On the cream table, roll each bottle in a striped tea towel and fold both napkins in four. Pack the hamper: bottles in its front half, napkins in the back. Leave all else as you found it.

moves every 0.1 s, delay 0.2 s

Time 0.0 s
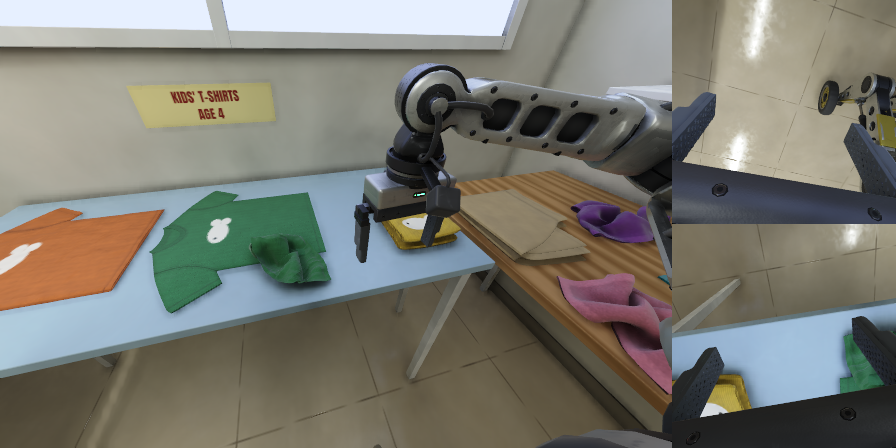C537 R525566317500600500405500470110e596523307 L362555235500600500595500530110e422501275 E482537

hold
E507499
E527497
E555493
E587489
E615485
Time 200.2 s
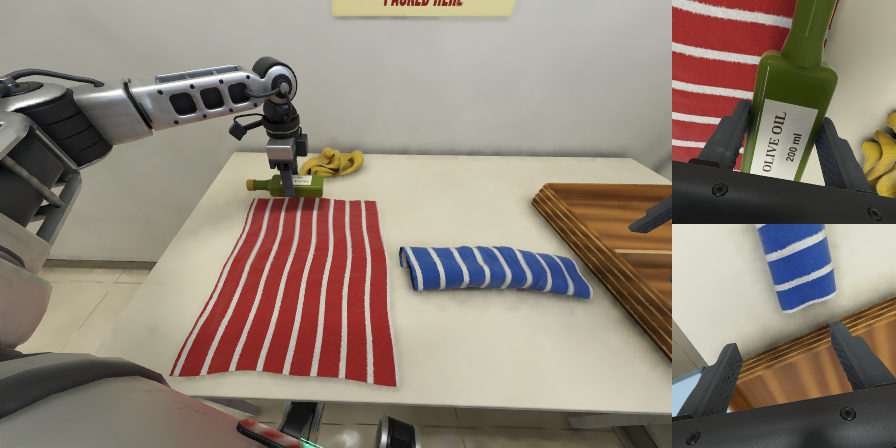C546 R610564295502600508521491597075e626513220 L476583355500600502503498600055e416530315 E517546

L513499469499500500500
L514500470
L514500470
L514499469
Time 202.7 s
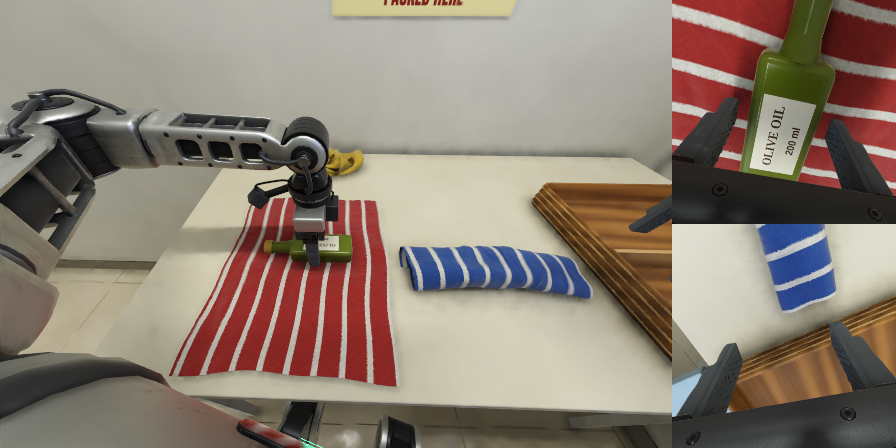C546 R610564295502600508521491597075e626513220 L491591322500600500503500600076e419533316 E517546

L500474500
L500477500
L500482500
L500489500
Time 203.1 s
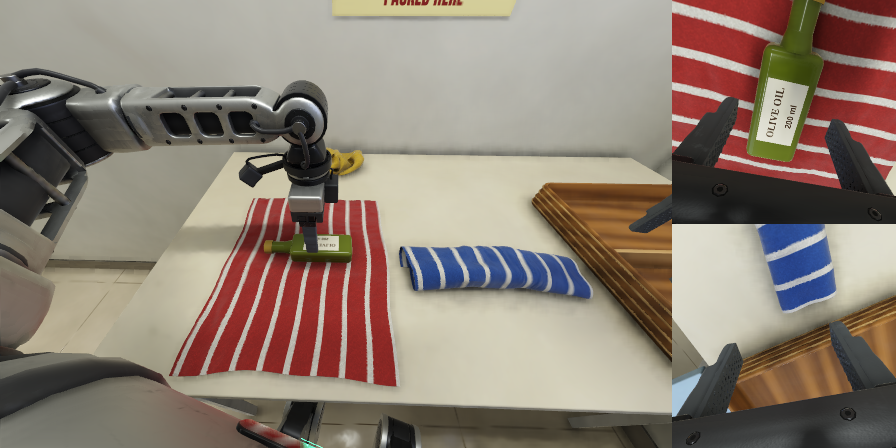C546 R610564295502600508521491597075e626513220 L490580322500600500503500600076e419528316 E517546

L500496500
L500499500
hold
hold
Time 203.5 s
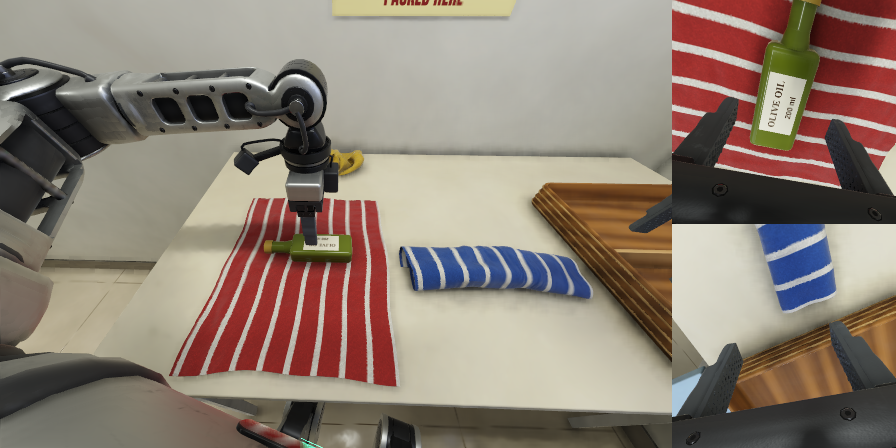C546 R610564295502600508521491597075e626513220 L490577322500600500503500600076e419527316 E517546

B500500505
B500500517
B500500534
R499500501 B500500550
L499500500 B500500559
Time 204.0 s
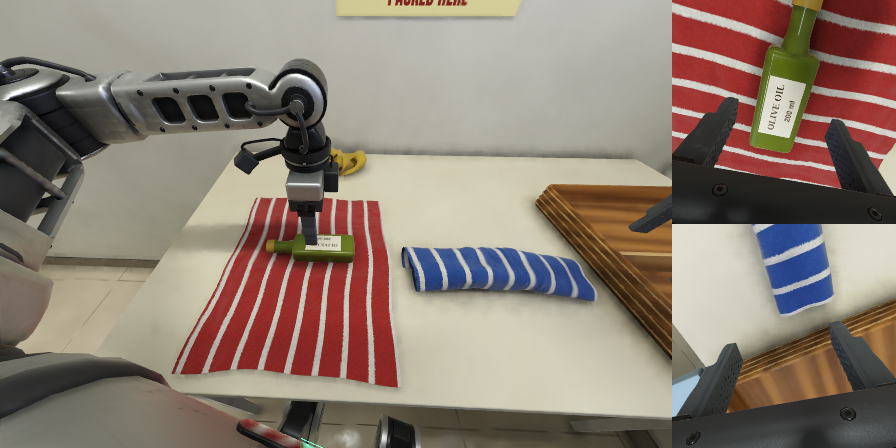C546 R610564295502600508521491597075e626513222 L490577322500600500503500600076e417527315 E517546

R499500501 L499500500 B500500562
L499500500 B500500558
B500500548
B500500533
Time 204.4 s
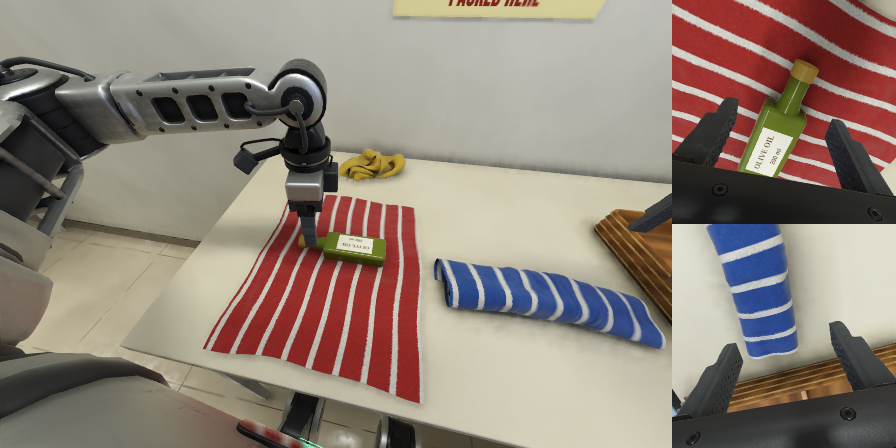C546 R610564295502600508521491597075e626513223 L490577322500600500503500600076e416527314 E517546

R501500499 L501500500 B500500516
R502500498 L502500500
R501500499
hold
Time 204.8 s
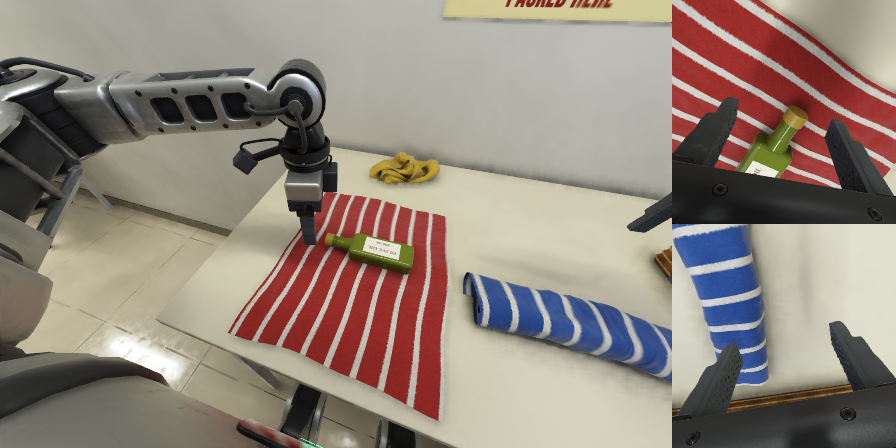C546 R610564295502600508521492597075e626513220 L490577322500600500503500600076e419527316 E517546

hold
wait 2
E495501
E477504
E455509
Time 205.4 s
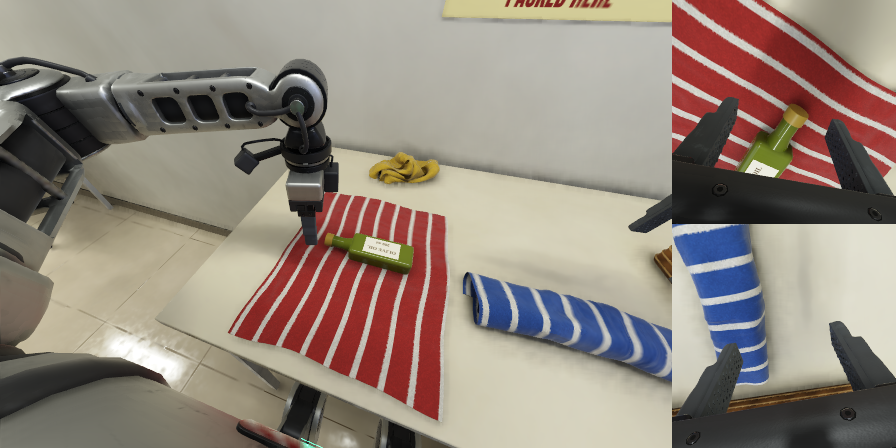C546 R610564295502600508521491597075e626513220 L490577322500600500503500600076e419527316 E517546

E443512
E452510
hold
hold
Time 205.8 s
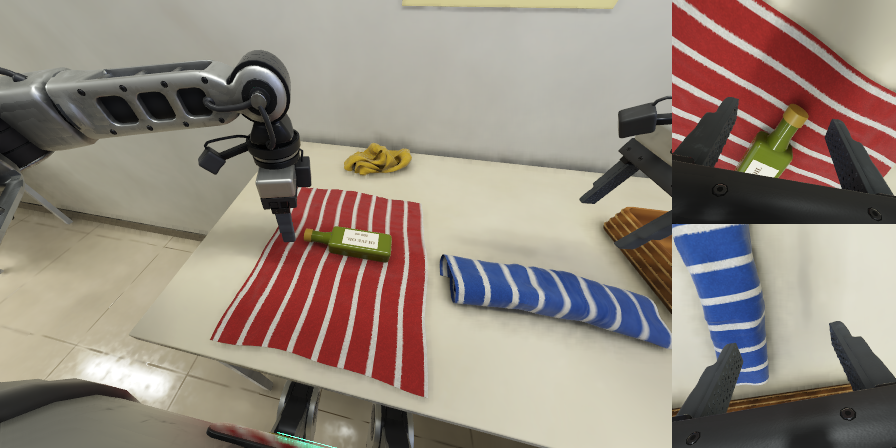C548 R596563314500600509503491600075e626513243 L474577319500600500485500599076e405526301 E507548

hold
hold
hold
hold
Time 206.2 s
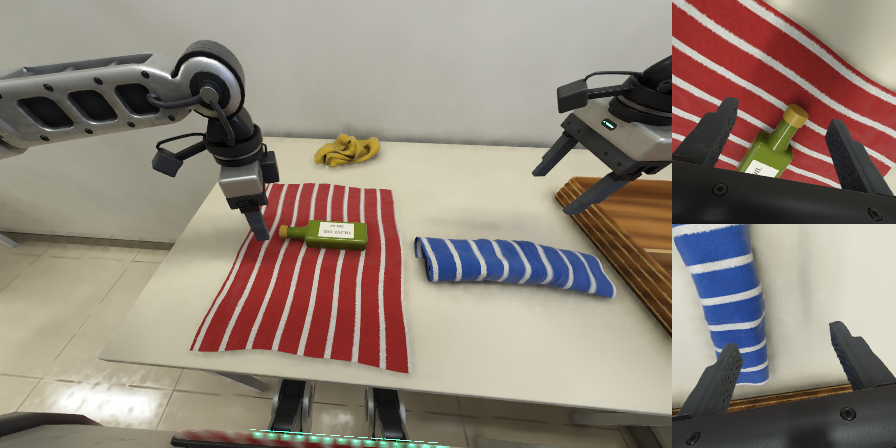C549 R590563320500600509496491600075e625512252 L468576317500600500478500598076e400526294 E503549

R499500500
R496501502 L500500503500501500500
R491502504500501500496 L499501506500502500495
R485504507499501500500 L499502510500503500500
R479505510499501500493 L498502514500503500496
R474506513499502500500 L498502519500504500500
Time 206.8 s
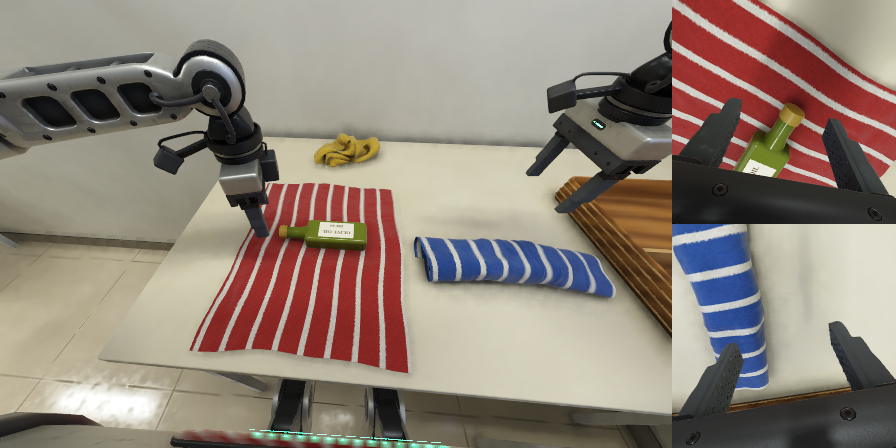C549 R587564322500600508497492600071e623511255 L468577320500600500481500598071e400526294 E503549

R470507514499502500496 L497502521500506500496
R468508515498502500500 L497503522500506500500
R469508515498502500496e480491526 L497503522500506500495
R469507515499502501500e479492525 L498503522500506500500
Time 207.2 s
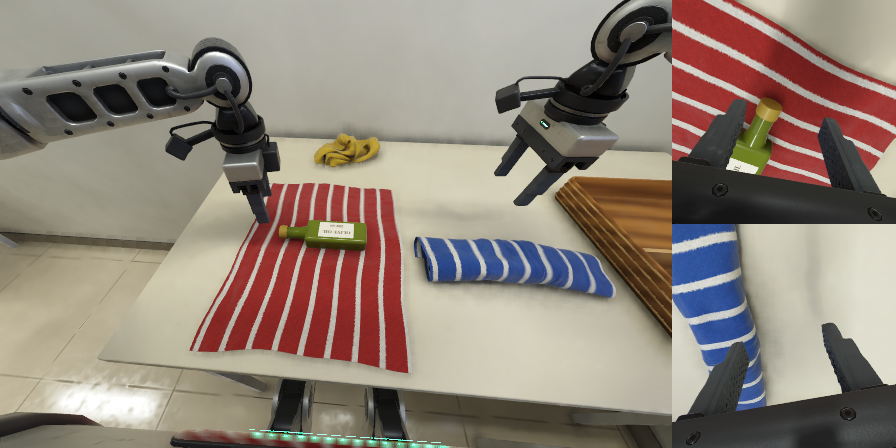C549 R574567328500600505500495600063e616507267 L467578329500600500488500599063e403527296 E503549

R469507514499502501496 L498502522501506500496
R468508514499502500500 L497502522501505500500
R468508515499502500495 L497503522500505500495
R468507515499502500500 L498503522500506500500
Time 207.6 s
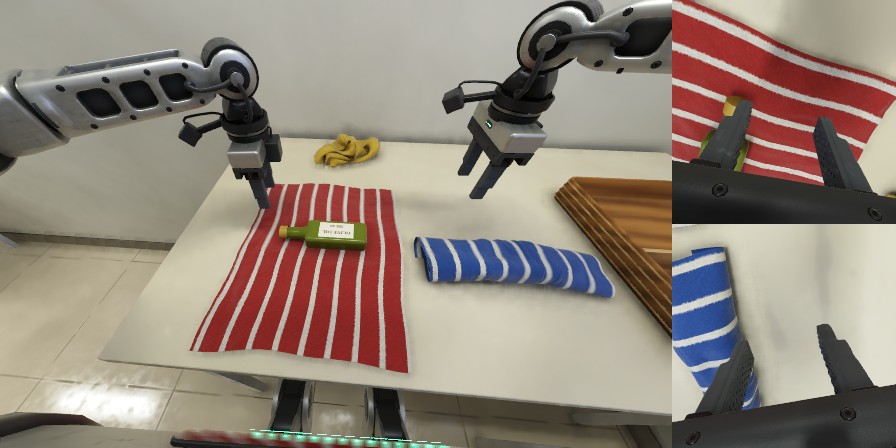C549 R560570334500600503503497600055e606505278 L465579338500600500497500600054e406528298 E503549

R469508514499502500496 L498503522500506500495
R469508515499502500500 L498505521501504500500
R469509516499502501495 L499507521501503500495
R471512516499501501500e470504518 L500509521500503500500
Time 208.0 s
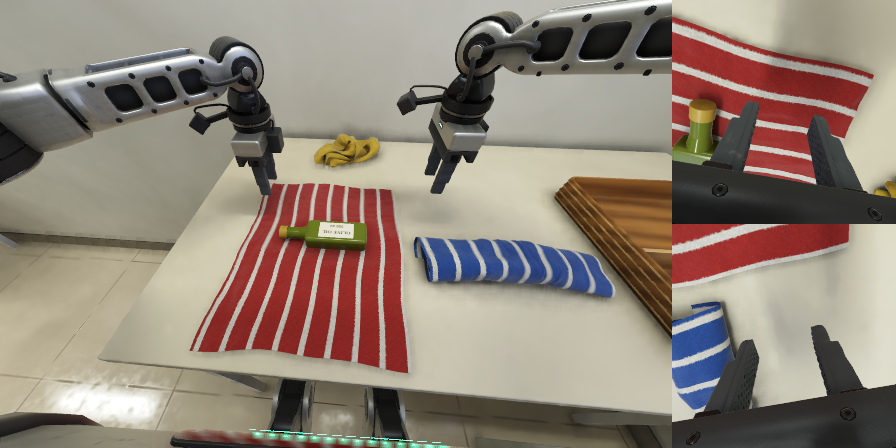C549 R546574341500600501506499600046e594506288 L465581348500600500505500600044e410529301 E503549

R474516517499501500495e470507517 L501510520500502500495
R476518518 L501512518
R477520518501500500495 L501514517501500500497
R479522518 L501516515
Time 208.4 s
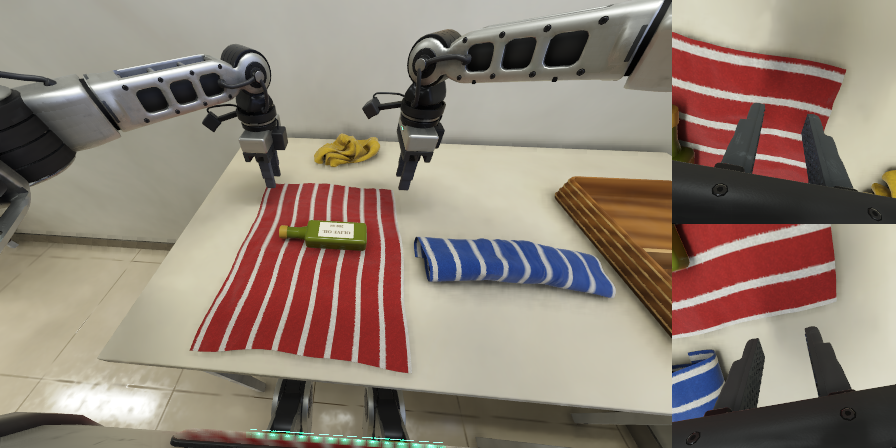C549 R534580349500600499508501600036e581510296 L465585357500600500508500600034e416531304 E503549

R481524517 L501517512
R486524512 L501517507500500500500
R492522507 L500516502
R497517503 L500511500
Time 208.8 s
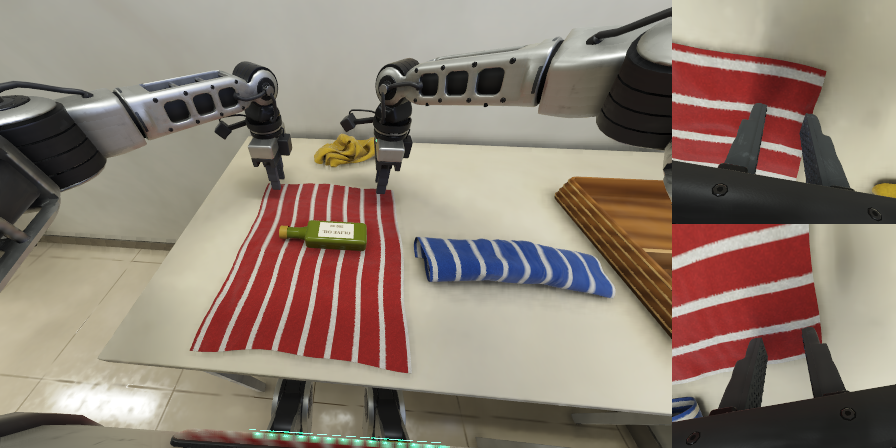C549 R526591355500600500508500600031e570518301 L465593362500600500508500600031e421534305 E503549

R499512500 L500508500
R501506500
R501502500
hold
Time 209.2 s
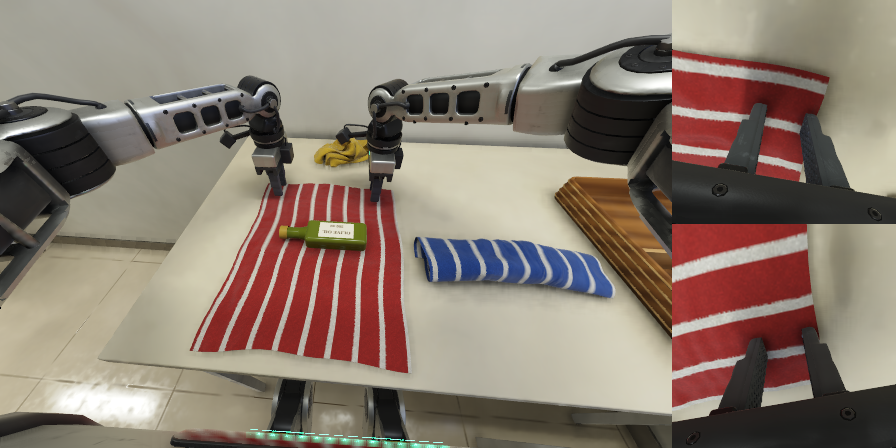C549 R525596356500600500508500600031e569522302 L465596362500600500508500600031e421536305 E503549

R500500500
L500500500
R500501500
R500503500 L500501500
R500504500
R500503500 L500501500
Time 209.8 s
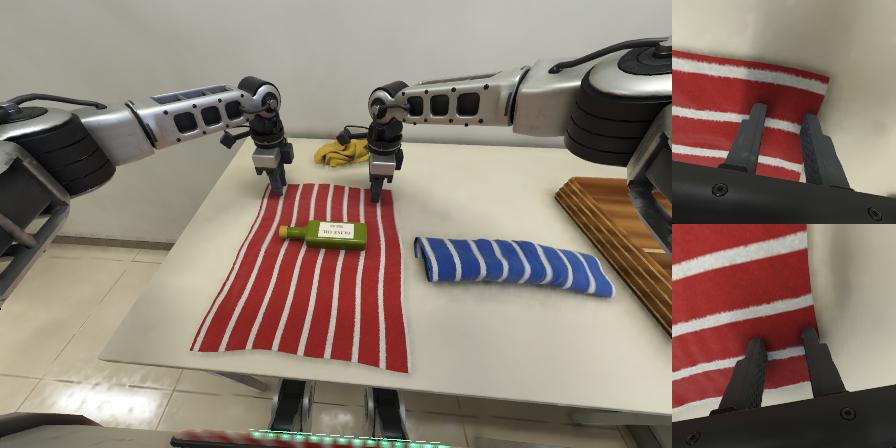C549 R525597356500600500508500600031e569522302 L465596362500600500508500600031e421536305 E503549

R500503500 L500501500
R500504500499500500497 L500502500
hold
R500504499500500500496 L500501500500500500495
R500504498 L500501499
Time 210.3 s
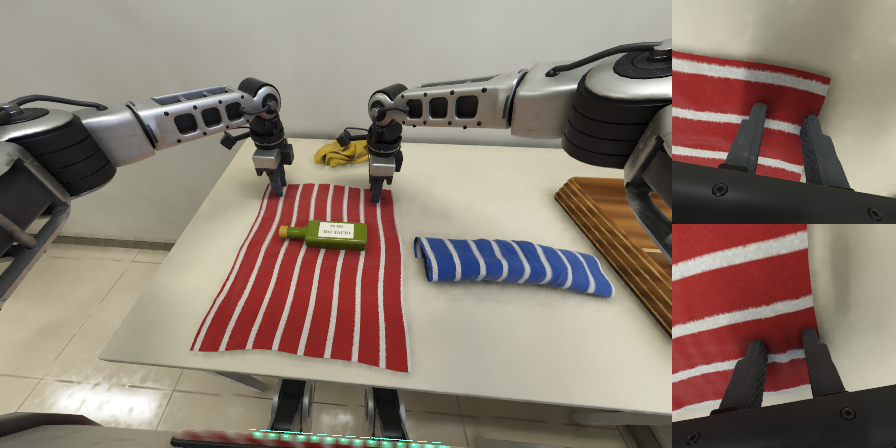C549 R525597357500600500508500600028e569523302 L465597362500600500508500600031e421536305 E503549

R500504497499500500495 L500501499500500500495
R500504496 L500502498
R500504496499500500494 L500502498500500500495
R500504496 L499501497
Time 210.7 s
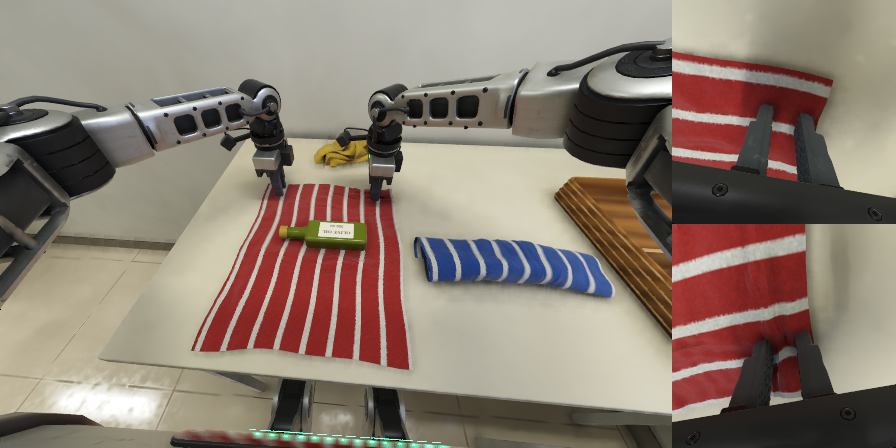C549 R525597356500600501508499600020e569522302 L465597361500600500508500600020e420537305 E503549

R500504496499500500495 L499502497500500500495
R500505496 L500502498
R500505496499500500497 L500502498499500500497
R501505495 L500502497
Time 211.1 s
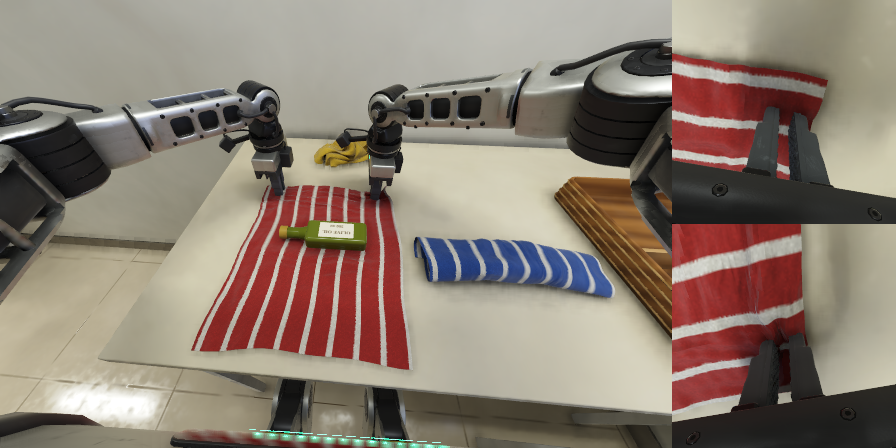C549 R525597355500600501508499600010e570522302 L465598360500600501508499600011e419537305 E503549

R501505496499500499495 L500502497499500500495
R501505496 L499502497
R500504496 L499502497
R501505496
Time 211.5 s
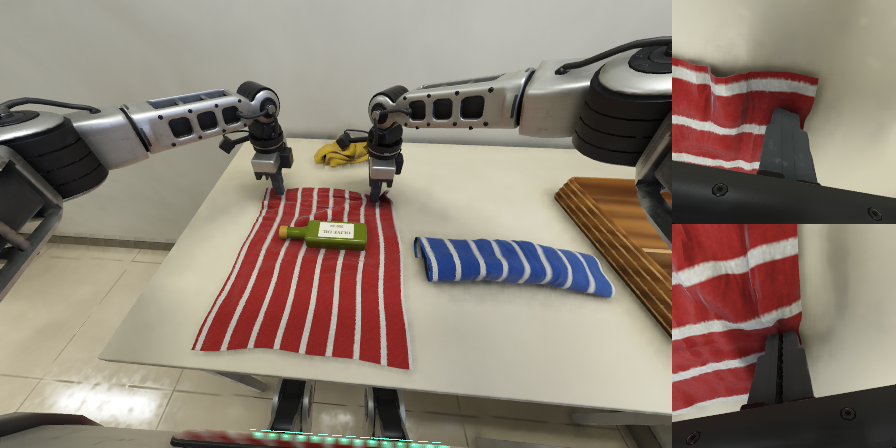C549 R525597354500600501508499600002e571521302 L465598359500600500508500600000e418537304 E503549

R501505498
L500503500
hold
hold
L500500500500500500500
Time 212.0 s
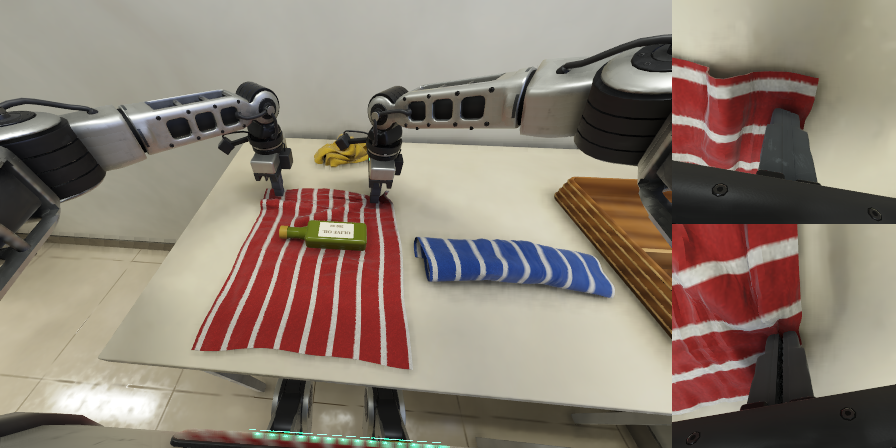C549 R525597353500600501508499600002e571521302 L465598359500600500508500600000e418537304 E503549

L500498500500500500510
L499495500500500500507
L500491499500500500519
L500490496
L500492492499500500528
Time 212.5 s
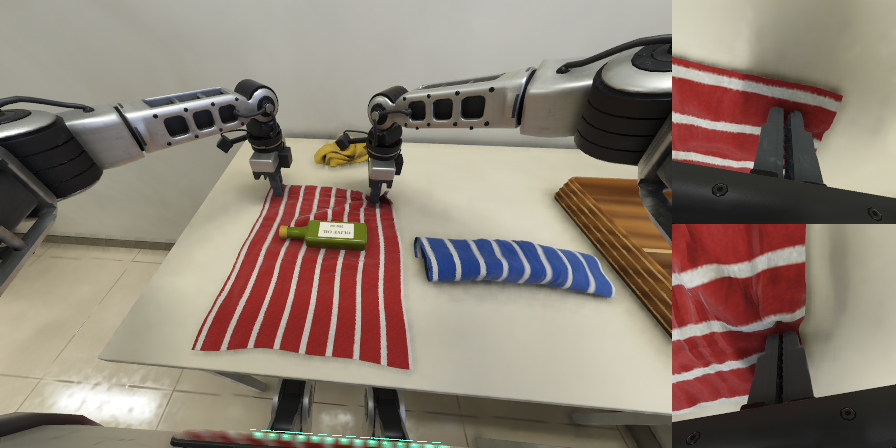C549 R525597353500600501508499600002e571521302 L465595358500600500508500600015e417536304 E503549

L499498489
L499503489
L499507493
L500510498
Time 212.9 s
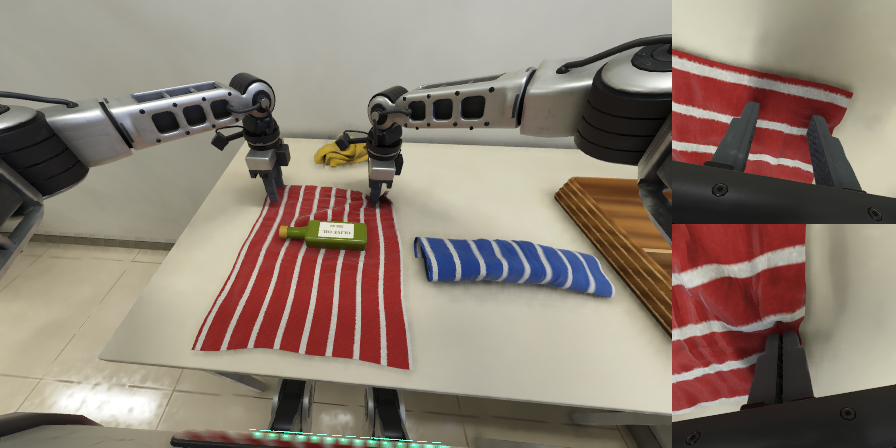C549 R525597353500600501508499600002e571521302 L464594354500600500508500600043e414535303 E503549

L500509500
L500506500
hold
hold
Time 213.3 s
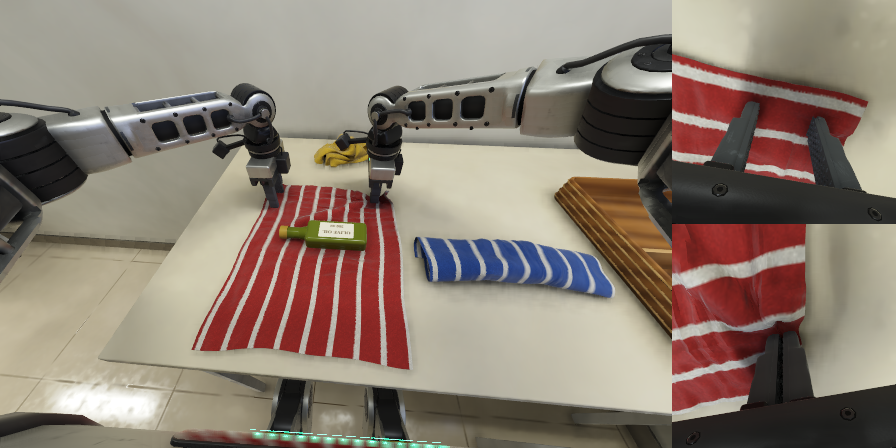C549 R525597353500600501508499600002e571521302 L464597353500600500508500600043e414536302 E503549

hold
L500501501
L500502501
L501503500
L500503500
L500504500
L500504500500500500500
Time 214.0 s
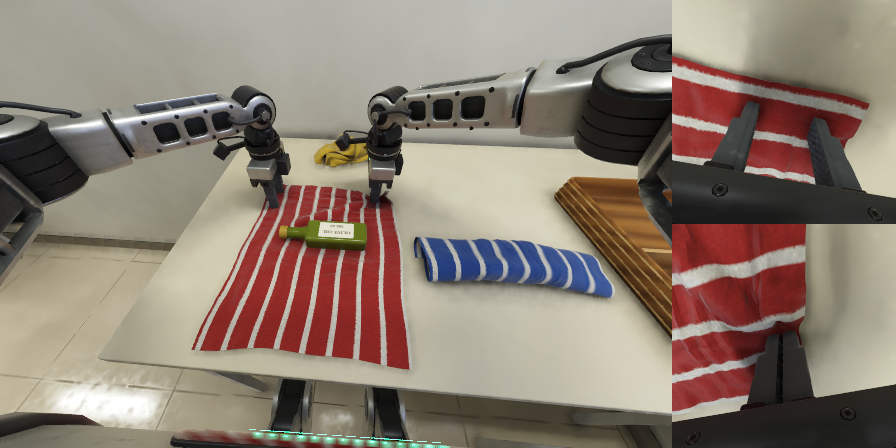C549 R525597353500600501508499600002e571521302 L464598353500600500508500600042e414537303 E503549

hold
L500505500
L500505500500500500494
hold
L500504501
hold
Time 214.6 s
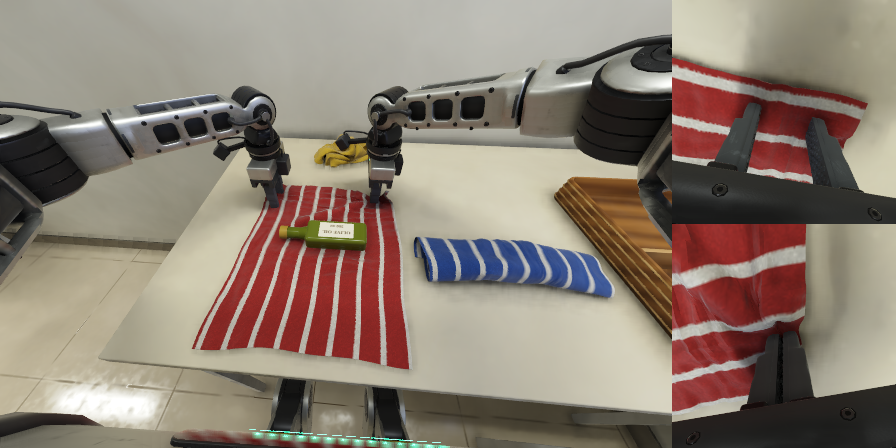C549 R525597353500600501508499600002e571521302 L464598353500600500508500600037e414537303 E503549

L500505501500500500495
hold
L500504501
hold
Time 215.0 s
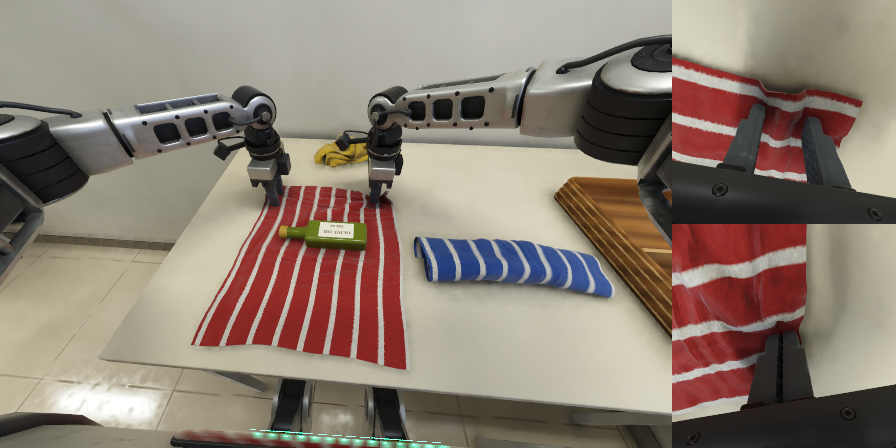C549 R525597353500600501508499600002e571521302 L464598354500600500508500600032e414537303 E503549

L500505501500500500494
hold
L500504501
hold
L500504501500500500495
hold
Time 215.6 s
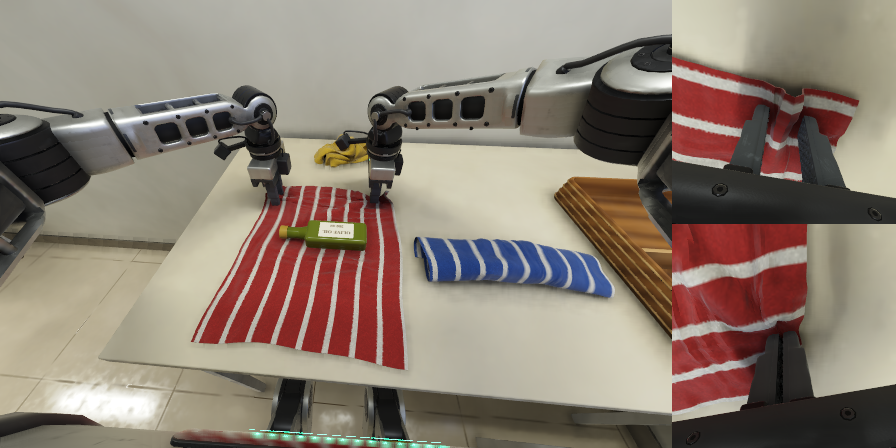C549 R525597353500600501508499600002e571521302 L465598354500600500508500600026e414537303 E503549

hold
hold
L500504501500500500494
hold
hold
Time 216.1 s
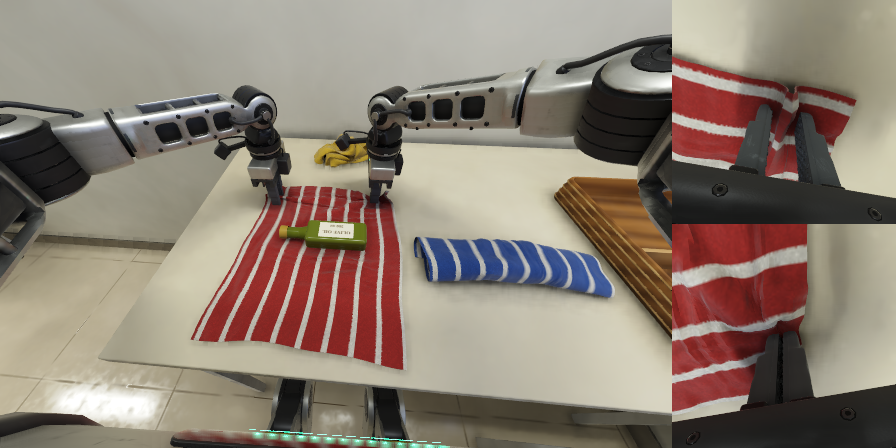C549 R525597353500600501508499600002e571521302 L465598354500600500508500600016e414537303 E503549

L499505501
L499504502499500500495
hold
L500505501500500500500
hold
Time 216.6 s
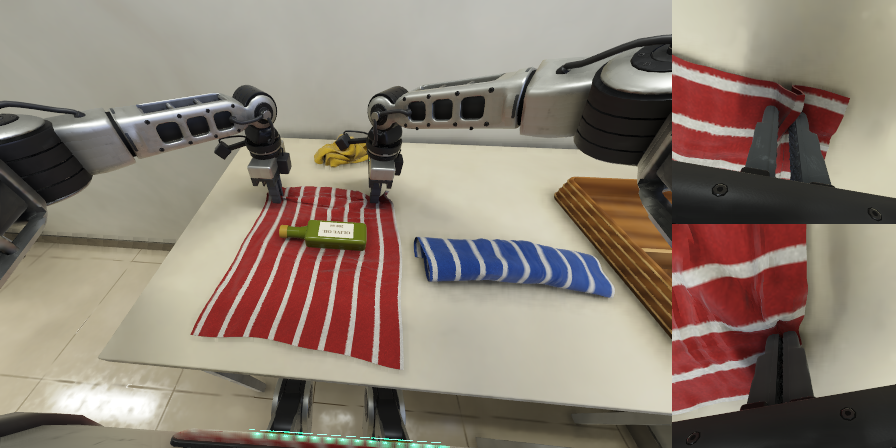C549 R525597353500600501508499600002e571521302 L464598355500600500508500600011e415537303 E503549

L500505501500500500497
L500505501500500500504
hold
hold
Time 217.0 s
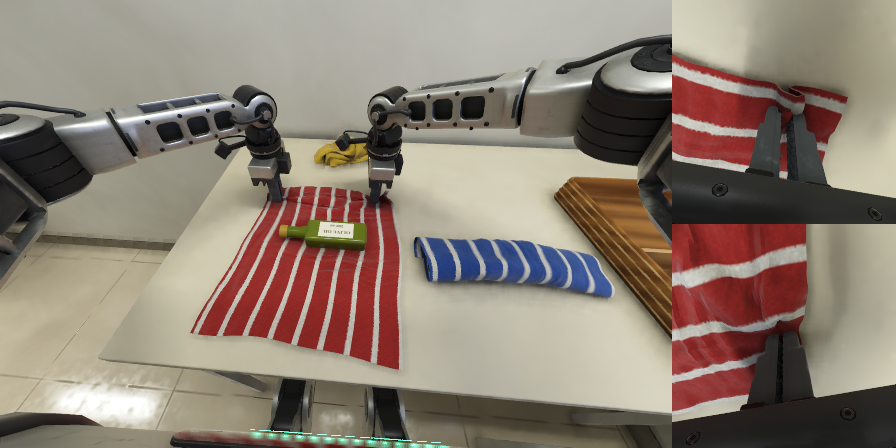C549 R525597353500600501508499600002e571521302 L465598355500600500508500600007e415537303 E503549

L500504501500500500490
hold
hold
hold
L500505501
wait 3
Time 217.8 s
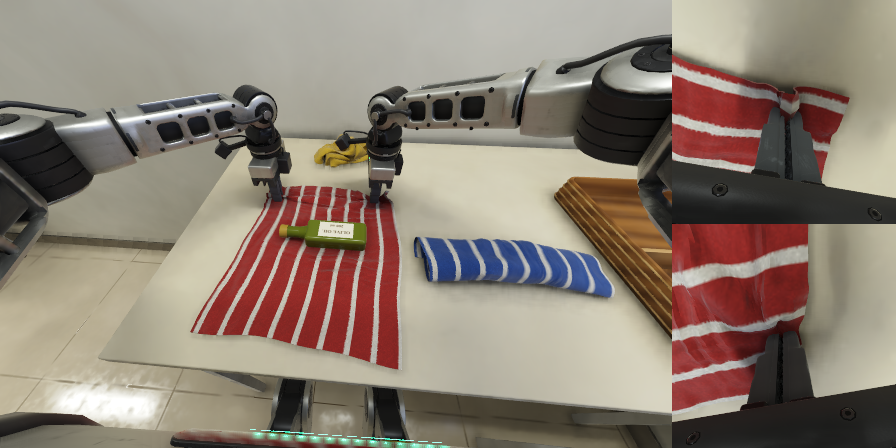C549 R525597353500600501508499600002e571521302 L465598355500600500508500600003e415537303 E503549

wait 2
R501502498 L499502500
R501499497 L499500499
R501493496 L499495498
R500487494 L499489496
R500483492 L500484494499500500500
R499483489499499500500 L499483493
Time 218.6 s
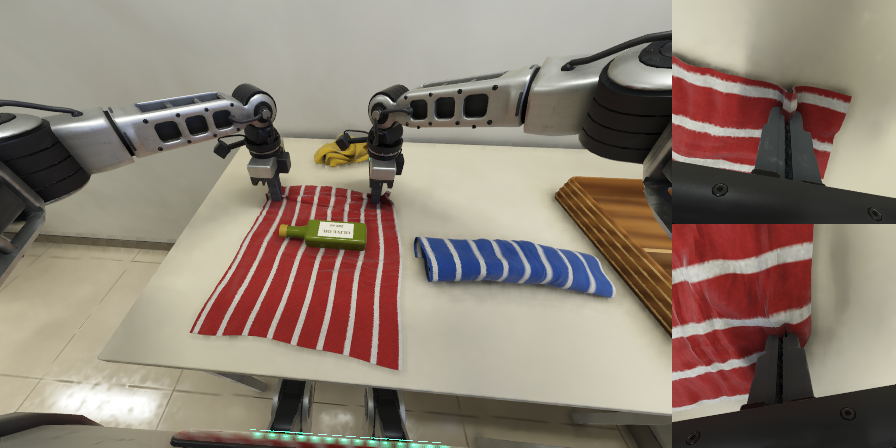C549 R525595352500600500508500600002e572519301 L464596354500600500508500600003e414536302 E503549

R499483487 L499484491
R499484485 L499485488
R499485485 L499485487
R499486484 L499487487
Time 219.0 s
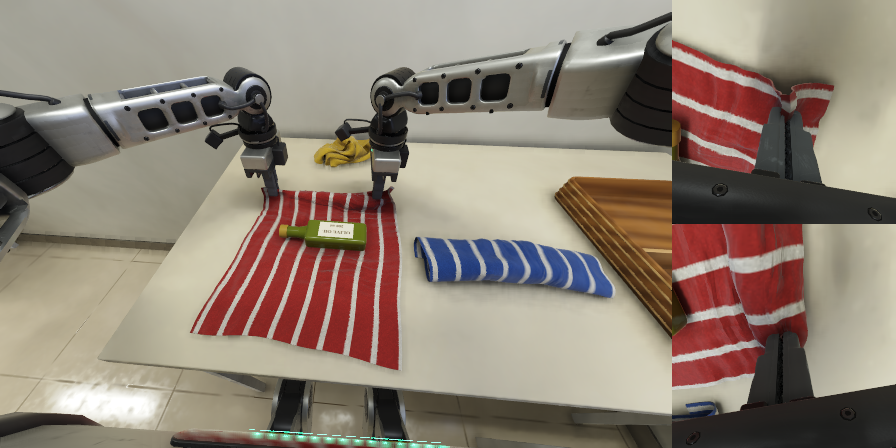C549 R525588346500600499507501600002e576514299 L464589350500600499508501600003e411532301 E503549

R499488486 L499489488
R499490488 L499491490
R499493491 L499493492
R500495495 L500496495
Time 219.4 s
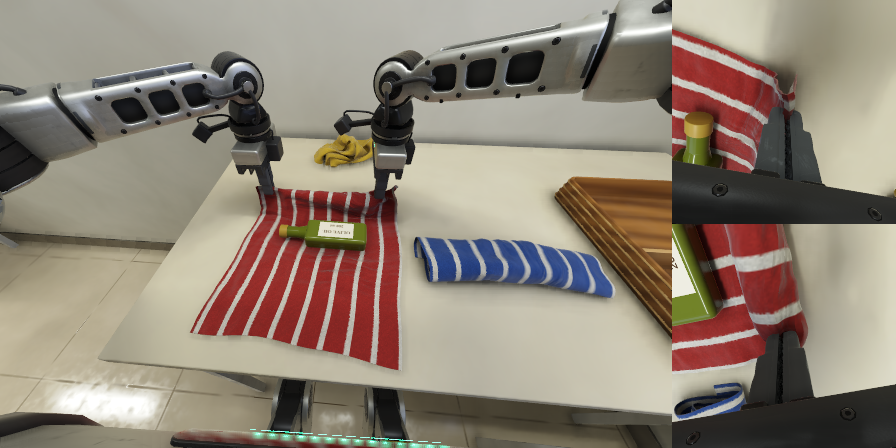C549 R524582340500600499507500600002e579509297 L464583345500600500508500600003e407530299 E503549

R500498497 L500498498
hold
hold
hold
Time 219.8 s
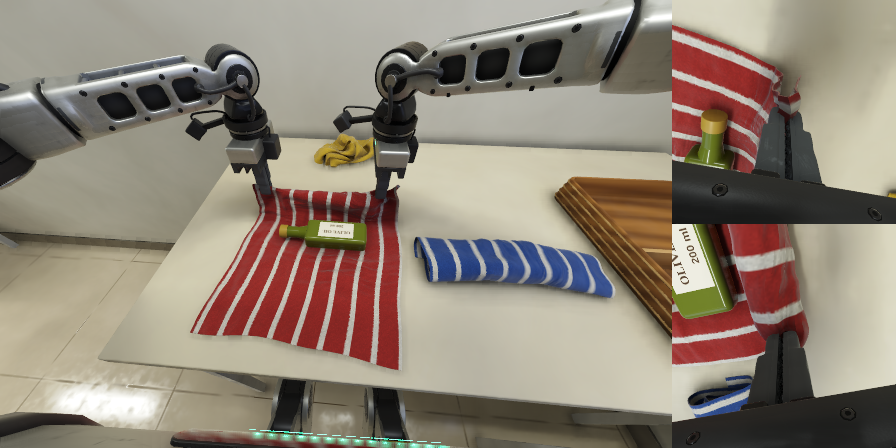C549 R524580338500600499507501600002e580508296 L463581343500600499508501600003e407530299 E503549

hold
B499500500
B490500500
B476500500
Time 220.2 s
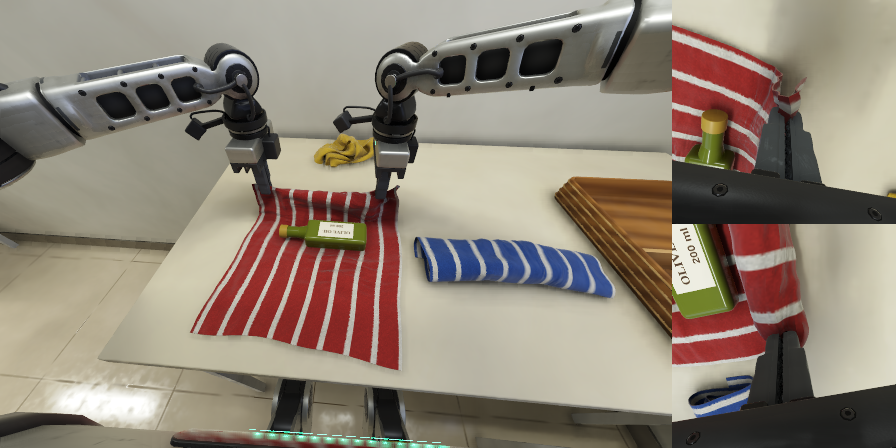C549 R524580338500600499507501600002e580508296 L463581343500600499508501600003e407530299 E503549

B463500500
B461500500
B470500500
hold
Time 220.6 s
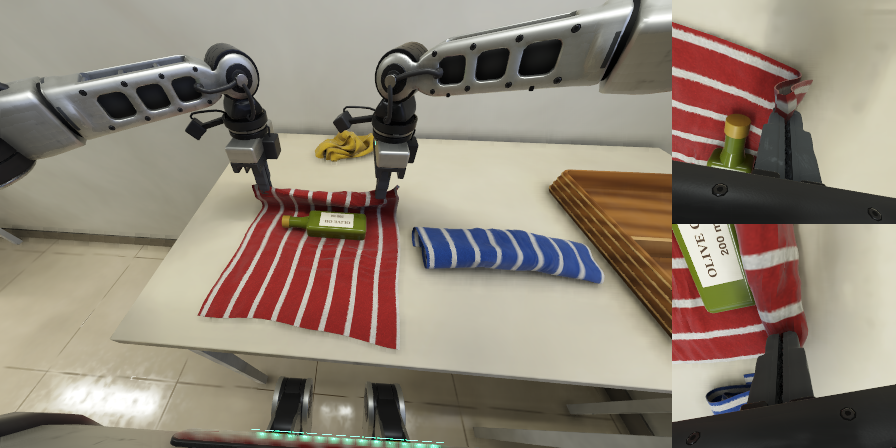C549 R524580338500600499507501600002e580508294 L463581343500600499508501600003e407530297 E503549

hold
hold
B499500500
hold
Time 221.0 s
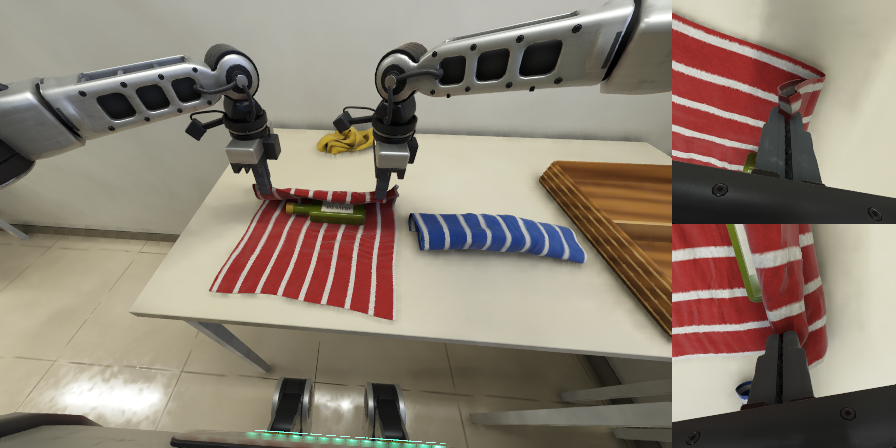C549 R524580338500600499507501600002e580508296 L463582343500600499508501600003e407530299 E503549

hold
hold
hold
hold
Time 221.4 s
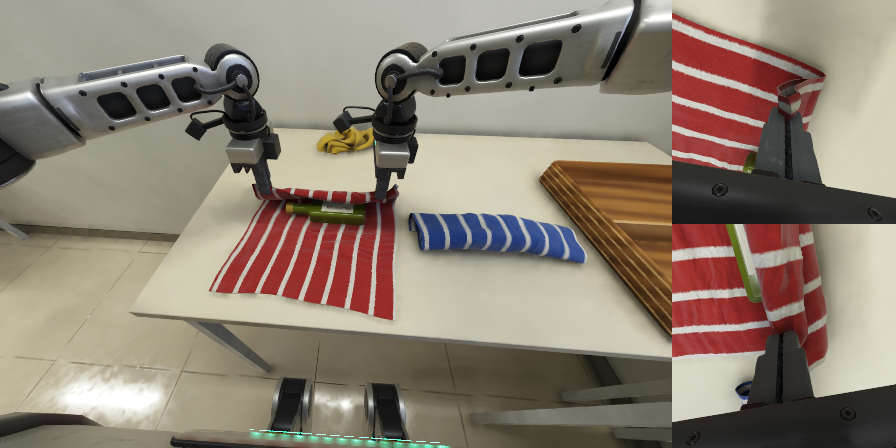C549 R524580338500600499507501600002e580508296 L463582343500600499508501600003e407530299 E503549

R500500499502500500500 L500500499502500500500
R500501498504500500500 L500501498504500500500
R499501497507500500500 L500501497507500499500
R499502497509500499500 L500501496509500499500
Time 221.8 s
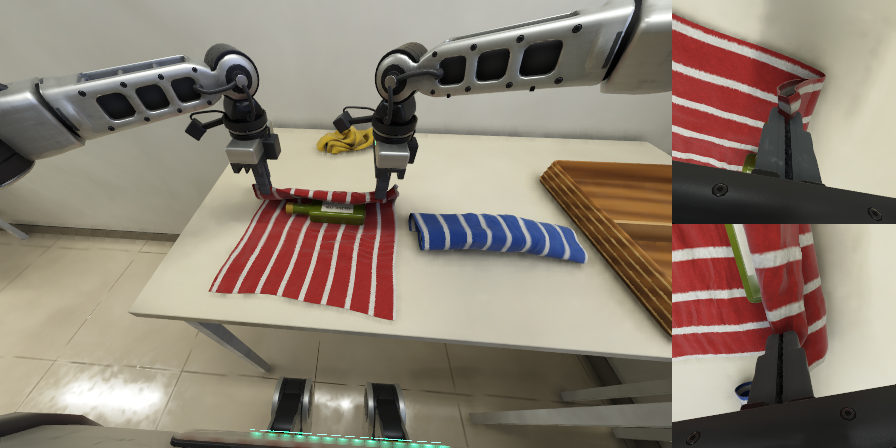C549 R524580337500600501507499600002e581508295 L463582343500600501508499600003e406530298 E503549

R499502496512500499500 L500501495511500499500
R500502495514500499500 L499502494513500499500
R500502494514501499500 L499502494514500499500
R499504494514501499500 L500502494514500499500
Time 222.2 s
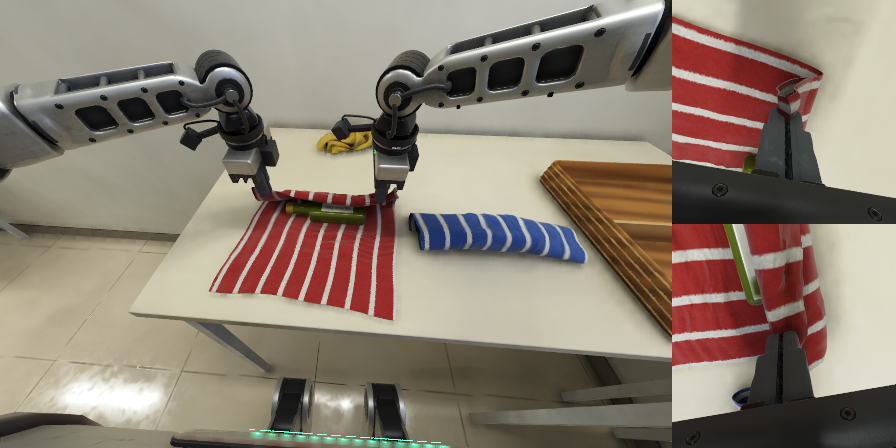C549 R524581336501599517507483598002e583504293 L463582341501599516508484598003e400530294 E503549

R499504494514500499500 L500503493514500499500
R499505493514500499500 L500504493514500499500
R499507493514500499500 L500506493514500499500
R499508493514500499500 L499508493514500499500
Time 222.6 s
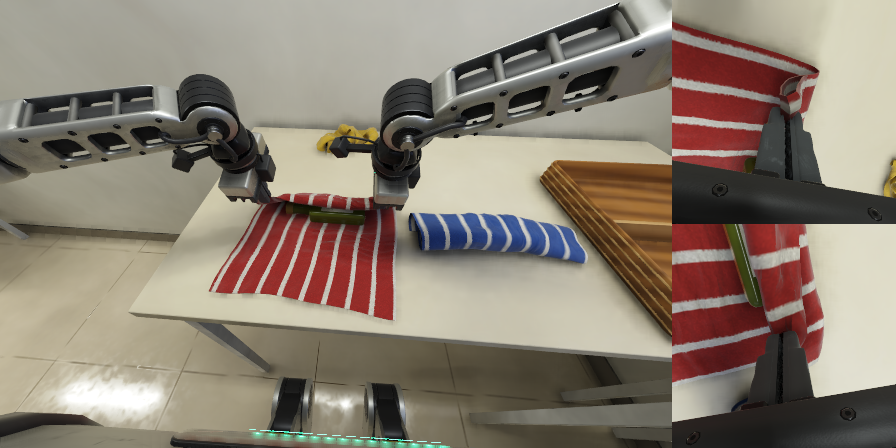C549 R523583333503593538507462592002e583500292 L463583338503593537507462592003e394532289 E503549

R500509492515500499500e489499504 L499509492514500499500
R500510492514500499500 L499510492514500499500
R499511493511500499500 L500510493512500499500
R499511495508500499500 L500510495508500499500
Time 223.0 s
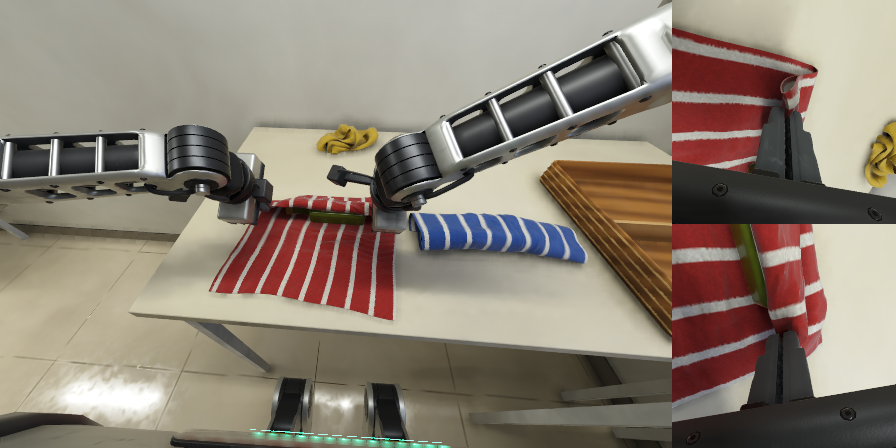C549 R523587330504582557506443582002e579501293 L463587335504582556507443582003e391537285 E503549

R499509497506500500500 L500508496505500500500
R500506498504500500500 L500506497504500500500
R500503499 L500503499
hold
